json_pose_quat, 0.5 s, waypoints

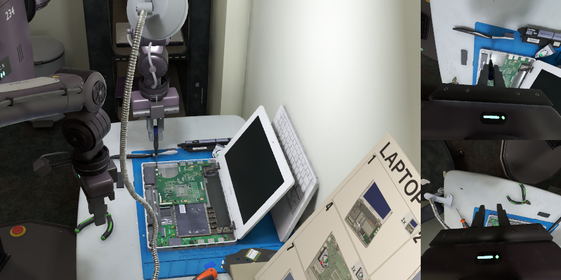R 364 -161 151, 0 0 -100, -64 77 0, 26. L 387 169 117, 1 0 -100, 90 44 1, 11. Base. Camera 718 -893 916, -14 79 -59, 98 21 4
{"right": {"position": [0.364, -0.161, 0.151], "rotation": [0.001, -0.342, 0.940, 0.000], "gripper": 0.026}, "left": {"position": [0.387, 0.169, 0.117], "rotation": [0.002, 0.530, 0.848, 0.002], "gripper": 0.011}, "base": [0.000, 0.000, 0.000]}

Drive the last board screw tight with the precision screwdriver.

{"right": {"position": [0.365, -0.161, 0.150], "rotation": [0.000, -0.342, 0.940, 0.000]}, "left": {"position": [0.386, 0.170, 0.109], "rotation": [0.001, 0.883, 0.468, 0.003], "gripper": 0.000}}
